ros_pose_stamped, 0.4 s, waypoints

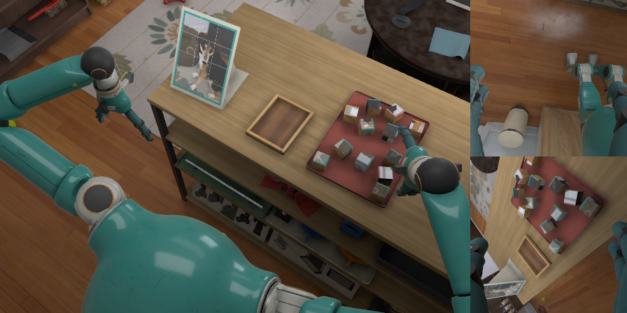R 505 -323 281, 57 22 -79, -67 -43 -61, 126, tips 0 -75 146, 12 74 147, -12 74 147. L 306 346 243, 0 0 -100, 0 -100 0, 126, tips 0 75 145, 12 -74 147, -12 -74 147. Base. Camera -129 -275 1191, 44 29 -85, 48 -87 -5
right_pose: {position: {x: 0.5045, y: -0.3231, z: 0.2813}, orientation: {x: -0.821, y: 0.470, z: -0.204, w: 0.252}}
right_gripper: {position: 0.1261}
right_thumb: {thumb_x: 0.0000, thumb_y: -0.0749, thumb_z: 0.1456}
right_index: {index_x: 0.0115, index_y: 0.0737, index_z: 0.1467}
right_middle: {middle_x: -0.0115, middle_y: 0.0737, middle_z: 0.1467}
left_pose: {position: {x: 0.3063, y: 0.3461, z: 0.2434}, orientation: {x: 1.000, y: 0.000, z: -0.002, w: 0.002}}
left_gripper: {position: 0.1261}
left_thumb: {thumb_x: 0.0000, thumb_y: 0.0751, thumb_z: 0.1454}
left_index: {index_x: 0.0115, index_y: -0.0741, index_z: 0.1465}
left_middle: {middle_x: -0.0115, middle_y: -0.0741, middle_z: 0.1465}
base: {forward: 0.0000, left: 0.0000, turn_left: 0.000}

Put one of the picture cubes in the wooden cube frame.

right_pose: {position: {x: 0.5402, y: -0.3349, z: 0.2340}, orientation: {x: -0.906, y: 0.256, z: -0.270, w: 0.203}}
right_index: {index_x: 0.0115, index_y: 0.0736, index_z: 0.1468}
right_middle: {middle_x: -0.0115, middle_y: 0.0736, middle_z: 0.1468}
left_pose: {position: {x: 0.3063, y: 0.3461, z: 0.2438}, orientation: {x: 1.000, y: 0.000, z: -0.001, w: 0.002}}
